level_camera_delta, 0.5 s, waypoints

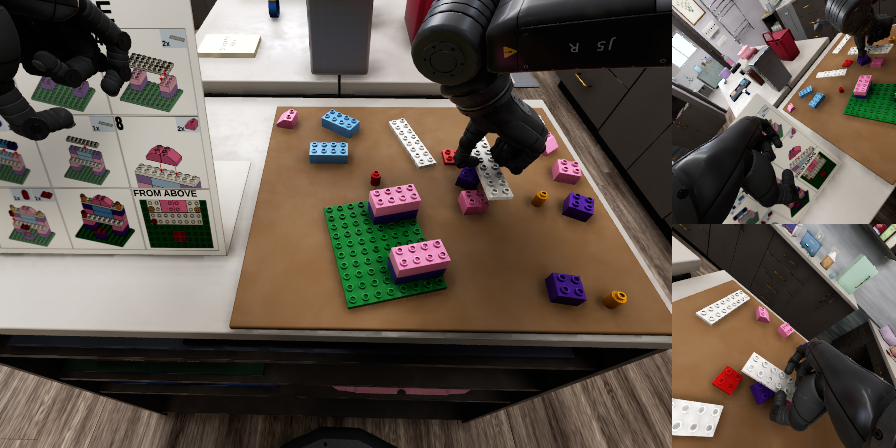R 220 334 354, 0 100 1, 100 0 2, 16, tips 17 25 107, 17 67 108, 6 45 63, -10 42 56, -22 41 51. L -210 165 247, 0 100 1, -37 0 -93, 21, tips 16 -22 107, 17 -72 108, 7 -44 74, -10 -41 66, -21 -39 59. Base. Head 2 42. Camera 387, 0 80 60, 100 1 0

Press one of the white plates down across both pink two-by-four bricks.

R400475415498482501485t501512495i502489495m500500500r500500500l500501500 L500501500500500500499t501500500i500500500m500500500r500500500l500500500 B500500500 E504500
